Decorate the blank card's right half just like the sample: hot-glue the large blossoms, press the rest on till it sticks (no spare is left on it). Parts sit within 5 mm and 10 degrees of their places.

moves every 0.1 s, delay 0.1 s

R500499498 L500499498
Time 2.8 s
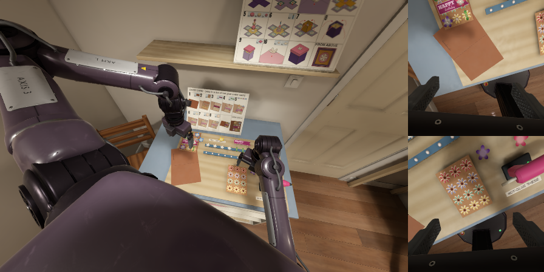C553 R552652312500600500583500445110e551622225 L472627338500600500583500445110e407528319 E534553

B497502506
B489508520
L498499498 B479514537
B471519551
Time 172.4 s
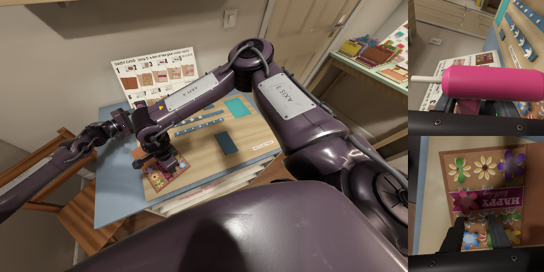C555 R465641311500600500433500575035e530541329 L432614363569511572505598480048e382579239 E477555

R520496545
R519495545
R519496544500501500500
R520497544
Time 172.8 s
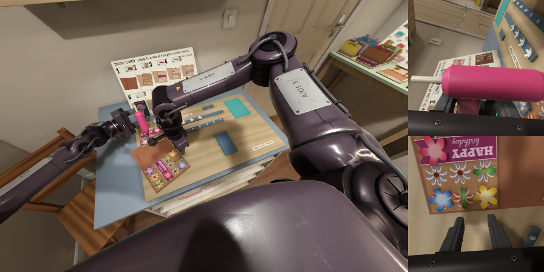C555 R472639328500600500434500575035e538540330 L432615363569511572505598480048e382579239 E477555

R520497545
R519498545e508496500
R519499544
R519499545
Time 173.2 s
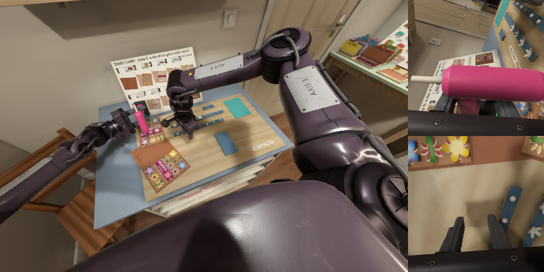C555 R481639351500600500434500575035e546538331 L432615363569511572505598480048e381579238 E477555

R520499545500501500500
R520500544
R519501543
R518502541
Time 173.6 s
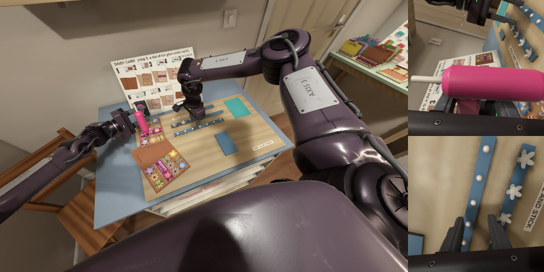C555 R489639371500600499435501576035e545540331 L432615363569511572505598480048e381579238 E477555

R514501532
R509500521
R506499510
R502499502
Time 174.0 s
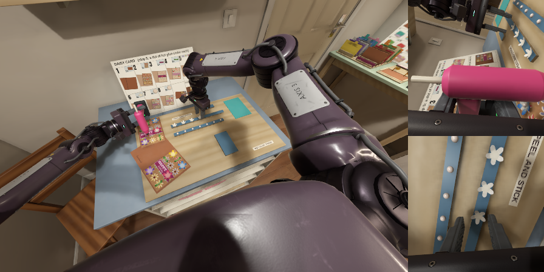C555 R494640382500600499435501576035e542542331 L432615363569511572505598480048e381579238 E477555

hold
hold
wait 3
R502499497
hold
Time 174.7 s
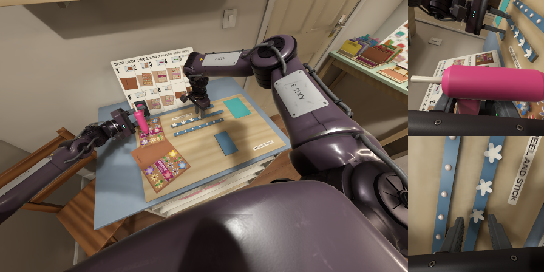C555 R493640382500600500435500576035e542542331 L432615363569511572505598480048e381579238 E477555

hold
hold
R500505500
R499511501
